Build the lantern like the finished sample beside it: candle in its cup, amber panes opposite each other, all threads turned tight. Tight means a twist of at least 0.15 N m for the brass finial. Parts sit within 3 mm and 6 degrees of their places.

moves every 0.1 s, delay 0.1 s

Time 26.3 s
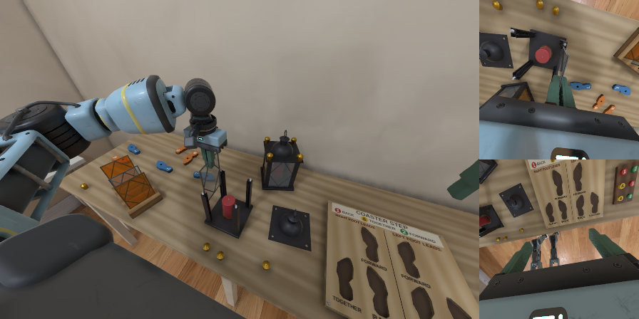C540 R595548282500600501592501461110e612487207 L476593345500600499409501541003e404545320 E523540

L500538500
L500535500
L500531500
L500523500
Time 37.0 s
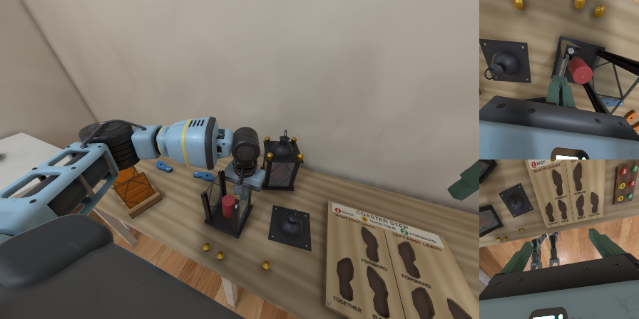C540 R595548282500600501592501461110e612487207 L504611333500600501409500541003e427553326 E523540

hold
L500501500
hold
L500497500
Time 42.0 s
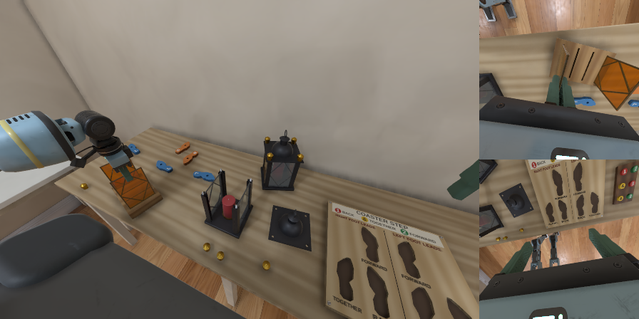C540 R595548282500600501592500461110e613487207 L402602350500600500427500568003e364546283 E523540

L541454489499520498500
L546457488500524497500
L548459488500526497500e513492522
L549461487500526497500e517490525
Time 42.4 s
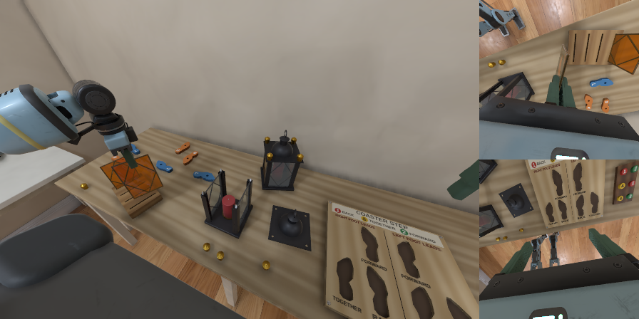C540 R595548282500600500592500461110e612487207 L419583345503600499451502587003e368544290 E523540

L551463486500526497500e520488527
L554470484499526497500
L557474484500526496500
L559482483501526496500
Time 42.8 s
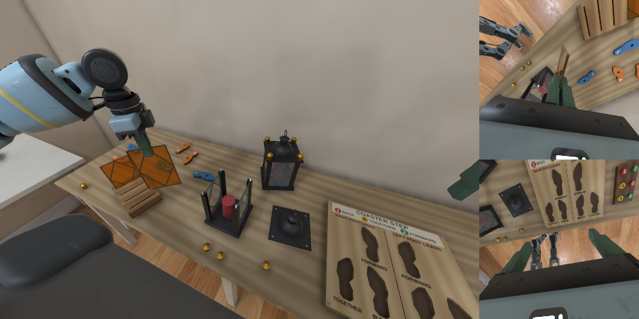C540 R595548282500600501592500461110e612487207 L445567337507600497493504600003e379539302 E523540

L560489483501526496500
L561494483501525496500e537493528
L559497483501524496500e538492525
L550500485501520497500
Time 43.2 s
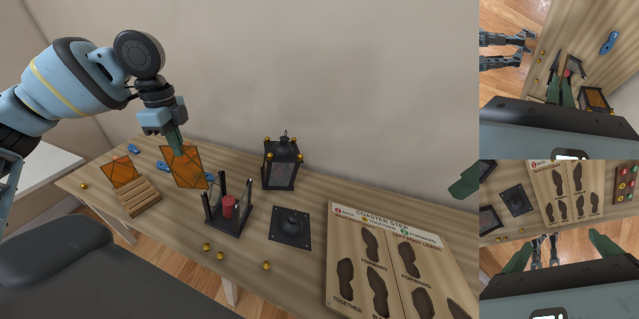C540 R595548282500600500592500461110e612487207 L467564331510599496526502597003e395536314 E523540

L535506489501512498500
L519507495500505499500
L506504498
hold
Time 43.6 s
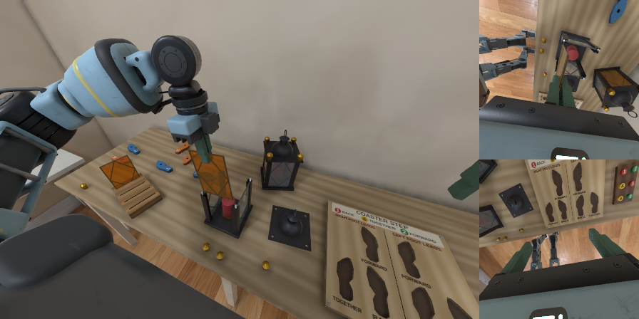C540 R595548282500600500592500461110e612487207 L481566327511599494542500591003e402536319 E523540

hold
hold
L500510500501500500500
L499519500
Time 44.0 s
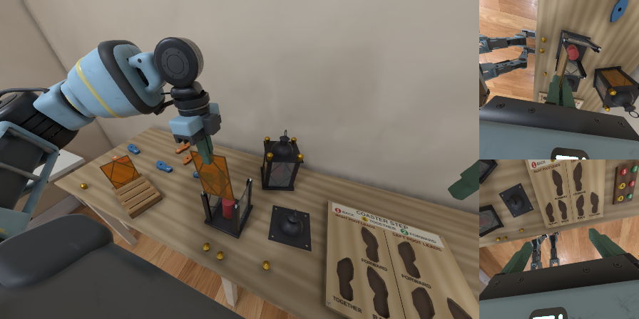C540 R595548282500600501592501461110e612487207 L480569327511599495541500591003e402537319 E523540

L496516500
L496508501
L500506500501500502500
L504510498503500505500
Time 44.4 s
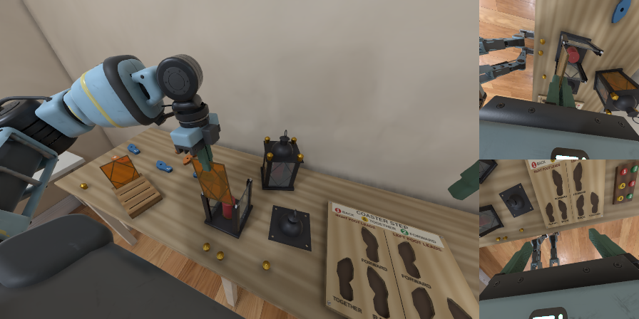C540 R595548282500600501592501461110e613487207 L480573327511599496541499591003e401539318 E523540

L507514497503500507500
L507519497503500507500
L506525497503500506500e511503505
L504530498502500504500
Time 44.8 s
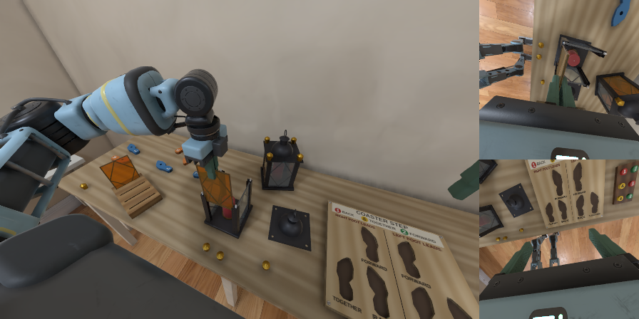C540 R595548282500600501592501461110e612487207 L483581326502600500541499591003e406541321 E523540

L502534499
L501538499500500501500
L500538500
L500537500
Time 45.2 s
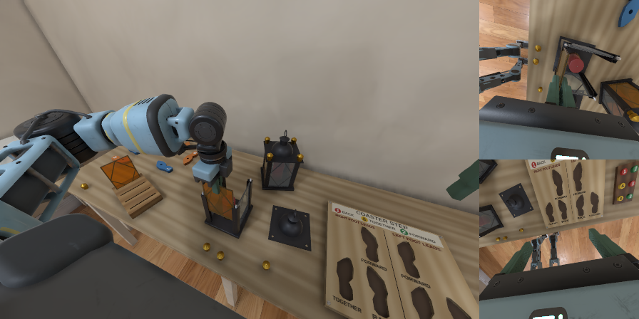C540 R595549282500600501592501461110e612487207 L484599326500600501541499591003e407548321 E523540

L500536500
L500532500
L500524499
L500515499e500503500
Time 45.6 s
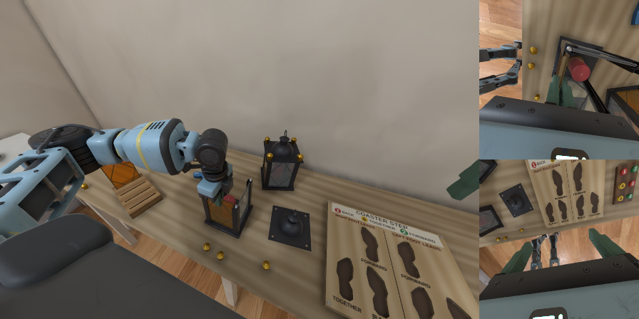C540 R595549282500600501592501461110e612487207 L484611326500600501541499591003e407554321 E523540

L500507500
hold
hold
L499501500
L499502500500500500523
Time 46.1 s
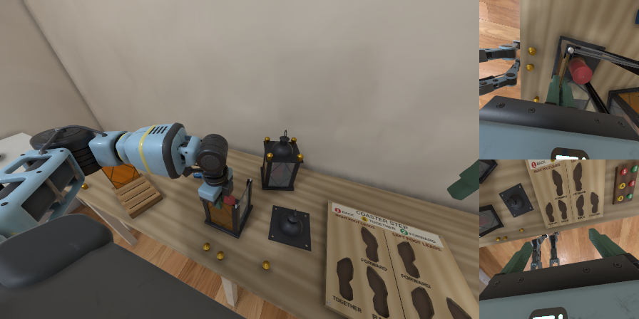C540 R595548282500600501592501461110e612487207 L484612326500600501541499591003e407554321 E523540

hold
hold
L500499500
L500497500
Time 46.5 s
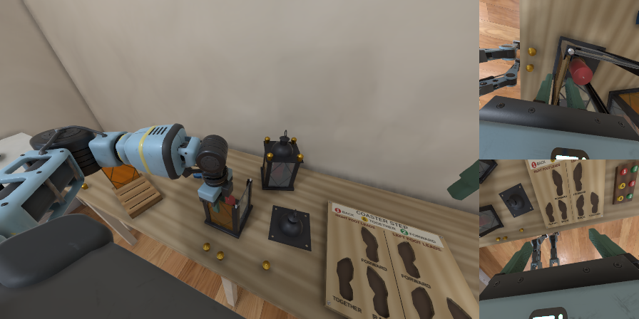C540 R595548282500600501592501461110e612487207 L484613325500600501541499591026e407554321 E523540

L500484500
L496471502500499500516
L479470509500495500500
L459478517500490500500
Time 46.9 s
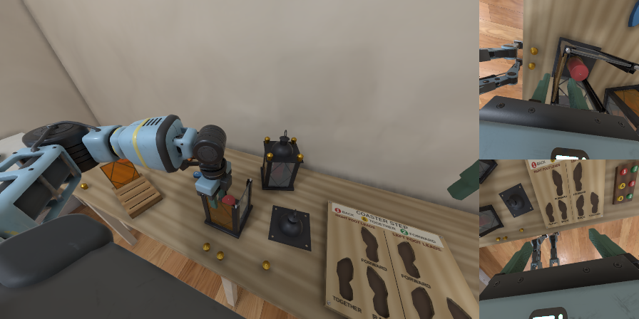C540 R595548282500600501592501461110e612487207 L477602328500600501537499593042e403550320 E523540

L446486523500485500500
L443492524500482500500
L442495524500481500500e460494471
L442495524500481500500e465493471
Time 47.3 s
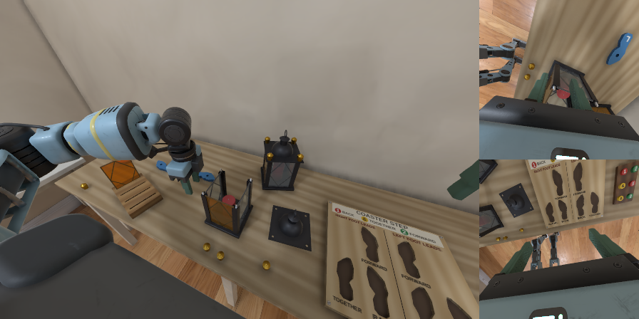C540 R595548282500600501592501461110e613487207 L456599337500600501515499599042e385547308 E523540

L442495525500481500500
L442496525500481500500
L442499525500481501500
L442500525500481501500
